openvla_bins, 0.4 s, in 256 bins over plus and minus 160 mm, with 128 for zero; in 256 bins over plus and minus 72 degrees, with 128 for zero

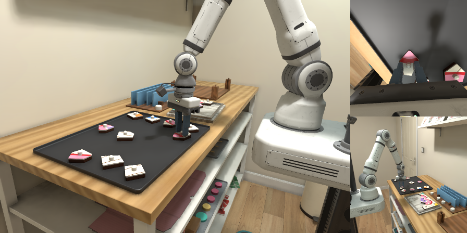R 23 47 777, -4 95 31, -63 -26 73, 26. Base. Camera 1200, 4 -95 -31

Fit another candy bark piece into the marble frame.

128 129 128 128 128 128 0 128 128 128
